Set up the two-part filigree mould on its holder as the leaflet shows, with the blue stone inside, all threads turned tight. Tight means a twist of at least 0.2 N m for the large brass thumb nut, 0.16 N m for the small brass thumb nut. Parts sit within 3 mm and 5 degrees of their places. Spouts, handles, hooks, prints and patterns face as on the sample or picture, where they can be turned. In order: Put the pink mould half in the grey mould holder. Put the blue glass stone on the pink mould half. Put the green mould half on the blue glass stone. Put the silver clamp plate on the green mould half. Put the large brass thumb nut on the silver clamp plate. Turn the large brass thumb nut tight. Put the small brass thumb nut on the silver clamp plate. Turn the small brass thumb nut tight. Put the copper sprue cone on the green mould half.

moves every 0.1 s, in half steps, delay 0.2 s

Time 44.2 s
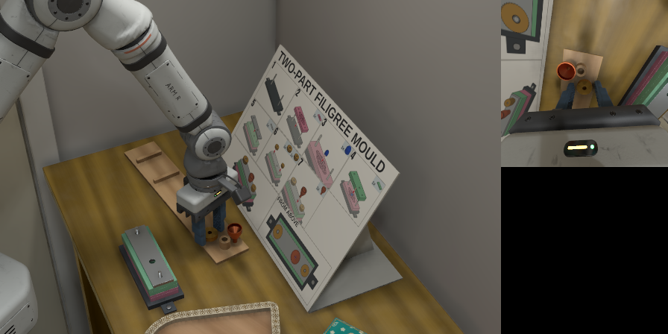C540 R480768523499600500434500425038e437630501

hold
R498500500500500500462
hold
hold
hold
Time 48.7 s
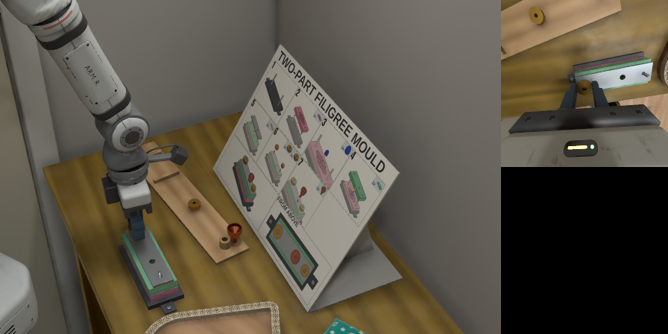C540 R449757516500600500532500405028e414614494

R500502500500612500500
R500502500500614500500
R500502500500616500500
R500502500500616500500
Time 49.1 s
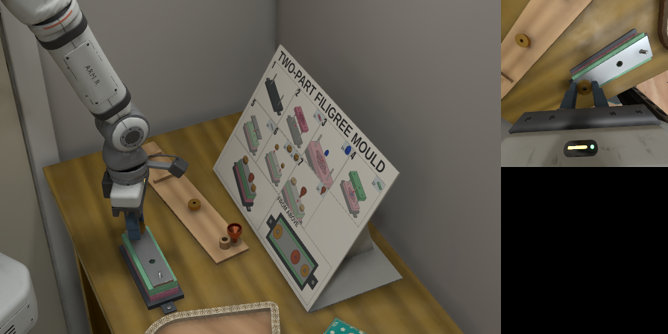C540 R449757516500600500486500401028e414614495

R500502500500616500500
R500502500502616500500
R500502500502616500500
R500502500500616500500
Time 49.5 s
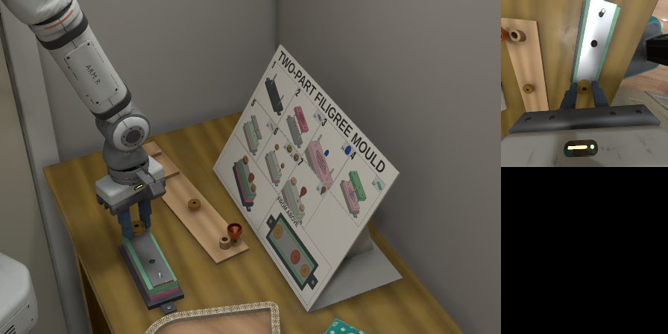C540 R449757516500600500420500440028e415615495

R500502500500616500500
R500502500500616500500
R500502500500616500500
R500502500500616500500
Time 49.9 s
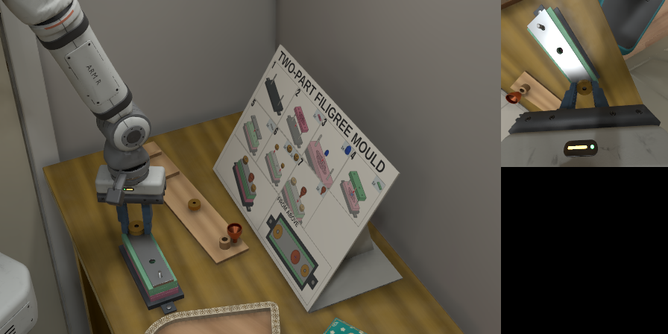C540 R449757516500600500401500515028e415615495

R500502500500616500500
R500502500500616498500
R500502500500618498500
R500502500500618500500
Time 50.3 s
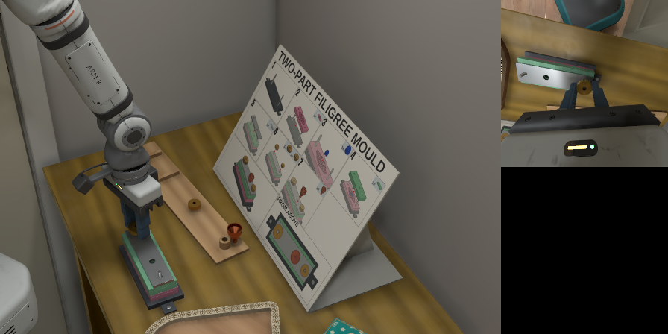C540 R449757516500600500441500581028e415615495

R500502500500616500500
R500500500500616500500
R500500500500616500500
R500500500500616500500
